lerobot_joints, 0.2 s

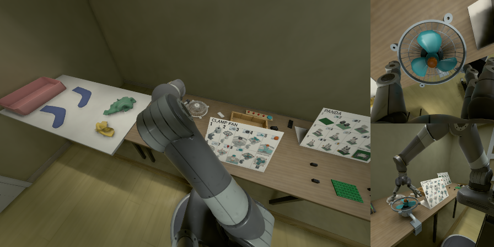R joints -76 44 -48 95 18 69 116, 488 391 181, 0 -1 -100, -48 -88 1, 152, tips 0 -93 176, 30 124 157, 0 90 178, -30 125 157. Torso joints 809. Base. Camera 11 181 851, 58 20 -79, 32 -95 0
{"j1.pos": -76.5, "j2.pos": 43.9, "j3.pos": -48.1, "j4.pos": 94.7, "j5.pos": 17.6, "j6.pos": 68.9, "j7.pos": 116.4, "grip.pos": 100, "thumb_x.pos": 0.0, "thumb_y.pos": -92.7, "thumb_z.pos": 176.4, "index_x.pos": 30.3, "index_y.pos": 124.3, "index_z.pos": 157.4, "middle_x.pos": 0.0, "middle_y.pos": 90.4, "middle_z.pos": 178.3, "ring_x.pos": -30.3, "ring_y.pos": 124.7, "ring_z.pos": 156.9, "t1.pos": 809.4, "forward.pos": 0.0, "left.pos": 0.0, "turn_left.pos": 0.0}

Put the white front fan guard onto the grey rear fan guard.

{"j1.pos": -76.5, "j2.pos": 42.9, "j3.pos": -48.1, "j4.pos": 94.6, "j5.pos": 16.4, "j6.pos": 69.3, "j7.pos": 115.1, "grip.pos": 95, "thumb_x.pos": 0.0, "thumb_y.pos": -82.9, "thumb_z.pos": 176.0, "index_x.pos": 30.3, "index_y.pos": 124.3, "index_z.pos": 157.8, "middle_x.pos": 0.0, "middle_y.pos": 80.9, "middle_z.pos": 178.4, "ring_x.pos": -30.3, "ring_y.pos": 124.8, "ring_z.pos": 156.8, "t1.pos": 809.5, "forward.pos": 0.0, "left.pos": 0.0, "turn_left.pos": 0.0}
